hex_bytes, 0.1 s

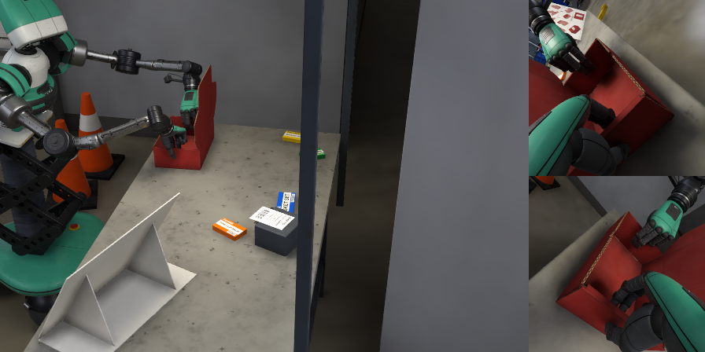R -314 1236 2181, 18 98 -2, 17 -1 99, 15, tips 15 33 123, 23 63 124, 6 63 124, -10 41 61, -21 40 55. L -275 1249 2416, 18 98 -6, 21 2 98, 3, tips 18 -35 123, 24 -54 124, 8 -53 123, -11 -43 55, -23 -42 51. Base. Camera 2071, 0 52 85, 100 0 0

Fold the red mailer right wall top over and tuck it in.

800800800800800800FF87FE8137FA8008008008007F18007FA7F97F4800800800800800800800800800FFF800800800800800800800800800800800800800800800800800800
